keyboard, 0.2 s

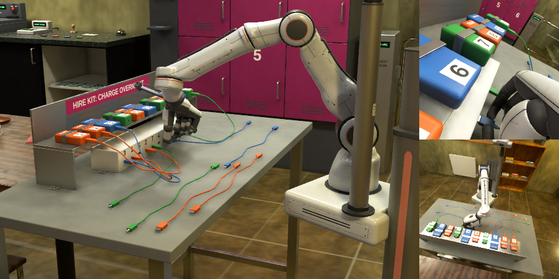R -129 559 1908, -16 98 9, 41 -2 91, 2, tips 24 50 155, 25 82 157, 9 64 89, -14 61 79, -31 60 72. Base. Camera 1401, 0 28 96, 100 0 0

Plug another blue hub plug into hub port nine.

> d11 s4 q1 x2
